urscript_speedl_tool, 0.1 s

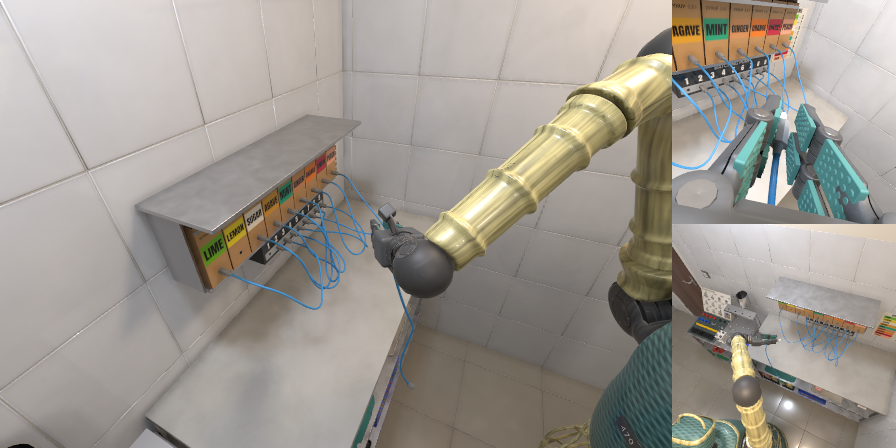R 90 410 556, -13 38 92, 99 -1 14, 16. Base. Camera 919, -1 57 82, 100 2 0

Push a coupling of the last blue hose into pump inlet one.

speedl(in_tool([0.000, 0.000, 0.000, 0.00, 0.00, 0.00]), a=5)
rq_move(255)
set_base([0.000, 0.000, 0.00])
